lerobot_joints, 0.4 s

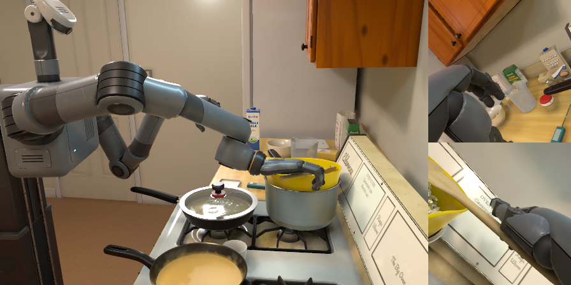R joints 101 47 -111 83 -152 53 -80, 757 -161 1103, 52 -21 -82, 84 -3 54, 0, tips 67 95 79, 27 80 104, 6 81 110, -16 76 105. L joints 11 14 -19 139 -35 -99 38, 492 263 1204, 41 24 -88, -74 -46 -48, 65, tips 17 -6 124, 27 -87 124, 6 -88 125, -13 -40 67. Torso joints 770. Base. Camera 568 -1065 1507, -5 96 -28, 100 4 -3
{"right_j1.pos": 100.7, "right_j2.pos": 46.9, "right_j3.pos": -111.1, "right_j4.pos": 82.9, "right_j5.pos": -151.6, "right_j6.pos": 52.8, "right_j7.pos": -80.0, "right_grip.pos": 0, "right_thumb_x.pos": 66.8, "right_thumb_y.pos": 95.0, "right_thumb_z.pos": 79.4, "right_index_x.pos": 27.2, "right_index_y.pos": 80.4, "right_index_z.pos": 104.5, "right_middle_x.pos": 5.6, "right_middle_y.pos": 81.3, "right_middle_z.pos": 110.4, "right_ring_x.pos": -15.6, "right_ring_y.pos": 76.5, "right_ring_z.pos": 105.1, "left_j1.pos": 11.0, "left_j2.pos": 14.2, "left_j3.pos": -19.2, "left_j4.pos": 139.2, "left_j5.pos": -34.8, "left_j6.pos": -99.5, "left_j7.pos": 38.3, "left_grip.pos": 68, "left_thumb_x.pos": 16.9, "left_thumb_y.pos": -6.1, "left_thumb_z.pos": 123.9, "left_index_x.pos": 27.2, "left_index_y.pos": -87.1, "left_index_z.pos": 124.5, "left_middle_x.pos": 5.6, "left_middle_y.pos": -87.8, "left_middle_z.pos": 124.8, "left_ring_x.pos": -13.1, "left_ring_y.pos": -40.2, "left_ring_z.pos": 66.8, "t1.pos": 769.8, "forward.pos": 0.0, "left.pos": 0.0, "turn_left.pos": 0.0}

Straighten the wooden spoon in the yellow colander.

{"right_j1.pos": 100.7, "right_j2.pos": 46.8, "right_j3.pos": -111.2, "right_j4.pos": 82.9, "right_j5.pos": -151.6, "right_j6.pos": 52.8, "right_j7.pos": -80.1, "right_grip.pos": 0, "right_thumb_x.pos": 66.6, "right_thumb_y.pos": 95.3, "right_thumb_z.pos": 79.6, "right_index_x.pos": 26.8, "right_index_y.pos": 81.4, "right_index_z.pos": 104.2, "right_middle_x.pos": 5.6, "right_middle_y.pos": 84.4, "right_middle_z.pos": 110.6, "right_ring_x.pos": -16.2, "right_ring_y.pos": 79.1, "right_ring_z.pos": 105.2, "left_j1.pos": 11.0, "left_j2.pos": 14.2, "left_j3.pos": -19.2, "left_j4.pos": 139.2, "left_j5.pos": -34.8, "left_j6.pos": -99.5, "left_j7.pos": 38.3, "left_grip.pos": 67, "left_thumb_x.pos": 17.0, "left_thumb_y.pos": -6.2, "left_thumb_z.pos": 124.0, "left_index_x.pos": 27.6, "left_index_y.pos": -86.8, "left_index_z.pos": 125.3, "left_middle_x.pos": 5.6, "left_middle_y.pos": -87.3, "left_middle_z.pos": 125.1, "left_ring_x.pos": -13.3, "left_ring_y.pos": -39.7, "left_ring_z.pos": 67.3, "t1.pos": 769.8, "forward.pos": 0.0, "left.pos": 0.0, "turn_left.pos": 0.0}
